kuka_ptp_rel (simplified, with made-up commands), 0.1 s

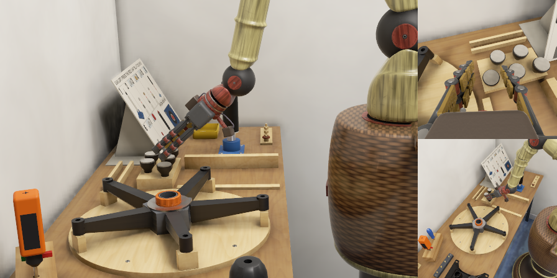R joints 4 8 56 102 -1 -34 1, 628 -33 114, 74 -3 -67, -5 -100 0, 51. Torso joints 243. Base. Camera 87 1429 582, 27 -92 -28, -96 -27 -4

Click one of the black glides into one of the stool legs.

PTP_REL {A1 0.14, A2 0.19, A3 0.12, A4 -0.13, A5 -0.10, A6 -0.44, A7 0.17}
